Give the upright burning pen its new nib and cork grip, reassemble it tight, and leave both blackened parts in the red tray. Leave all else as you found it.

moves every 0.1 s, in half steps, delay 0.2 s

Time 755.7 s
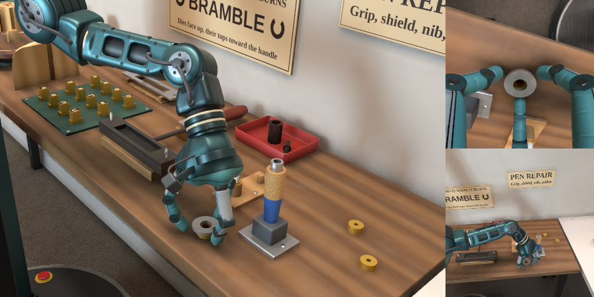C529 R501619412500600500453500589050t500467652i529516653m471516653e434551458

Rt500504501i495497500m505497500
Rt500505500i495497500m505497500
Rt500502499i497498499m503498499
Rt500505497i493496496m507496496
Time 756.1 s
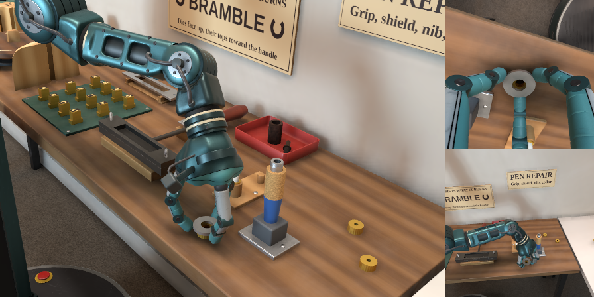C529 R501619412500600500453500589040t500471653i524514653m476514653e434551458

Rt500509496i488493494m511493494
Rm512493494
R500490500t500509497
R500472500
R500448500m511494496
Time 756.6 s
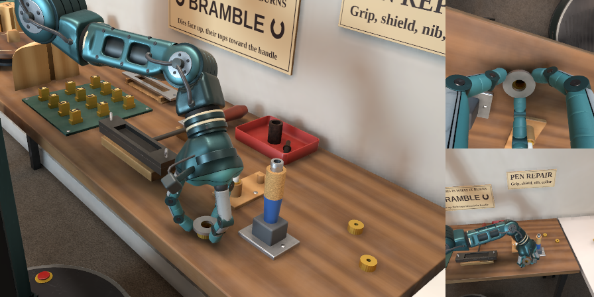C529 R501619412500600500454500589038t500472652i523513652m477513652e434551458

R503422499
R507404499
R513392499
R527392499
